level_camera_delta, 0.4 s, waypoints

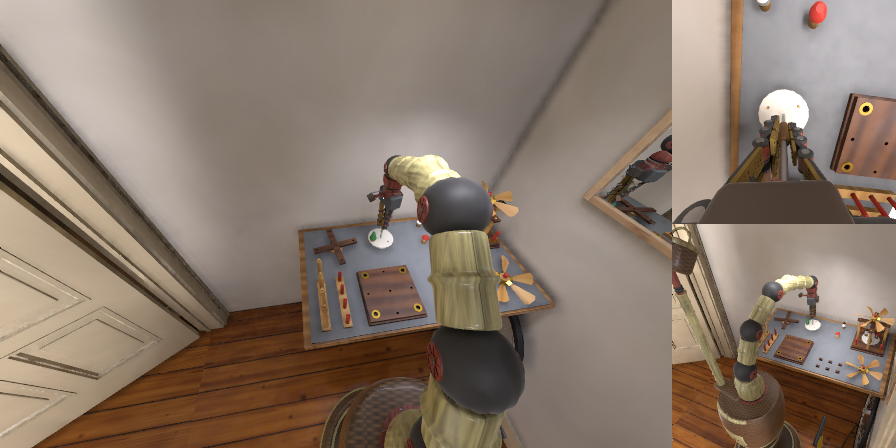R 206 694 663, 0 100 1, 32 1 -95, 13. Base. Camera 825, 0 72 69, 100 0 0

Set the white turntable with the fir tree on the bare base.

R499467493500499500487 B500500500
